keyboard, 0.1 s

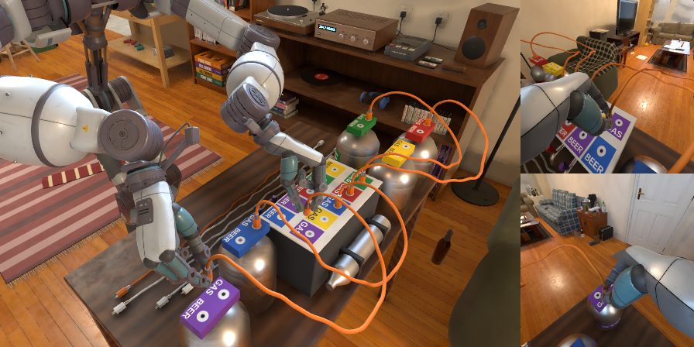R -101 499 359, 50 87 -4, -15 4 -99, 1, tips 20 44 153, 24 74 156, 9 57 77. L 99 546 571, 9 86 -50, -99 0 -16, 1, tips 20 -44 153, 24 -74 155, 9 -56 77. Base. Camera 781, -1 63 78, 100 1 0

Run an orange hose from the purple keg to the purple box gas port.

R> x1 index 0 1 0 L> x1
